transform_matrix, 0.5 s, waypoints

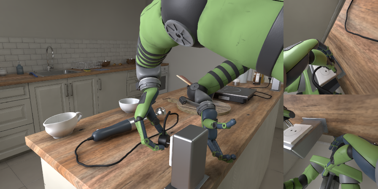R 460 -49 112, -80 58 13, -7 12 -99, 84, tips 15 -9 143, 23 90 144, 6 90 144. L 612 52 97, -52 -24 -82, -2 -96 30, 29, tips 15 -22 148, 24 -62 144, 6 -68 144. Camera 320 489 363, 64 -73 -24, -75 -66 0
right matrix: 0.592 -0.073 -0.802 0.460 0.804 0.117 0.583 -0.049 0.051 -0.990 0.128 0.112; gripper: 0.084; thumb: 0.015 -0.009 0.143; index: 0.023 0.090 0.144; middle: 0.006 0.090 0.144
left matrix: 0.853 -0.024 -0.521 0.612 -0.173 -0.955 -0.240 0.052 -0.492 0.295 -0.819 0.097; gripper: 0.029; thumb: 0.015 -0.022 0.148; index: 0.024 -0.062 0.144; middle: 0.006 -0.068 0.144

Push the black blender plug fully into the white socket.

right matrix: 0.592 -0.074 -0.802 0.460 0.804 0.115 0.583 -0.049 0.050 -0.991 0.128 0.111; thumb: 0.015 -0.008 0.143; middle: 0.006 0.091 0.144
left matrix: 0.853 -0.024 -0.521 0.613 -0.173 -0.955 -0.241 0.053 -0.492 0.296 -0.819 0.096; gripper: 0.014; thumb: 0.016 -0.038 0.147; index: 0.021 -0.045 0.138; middle: 0.006 -0.059 0.141
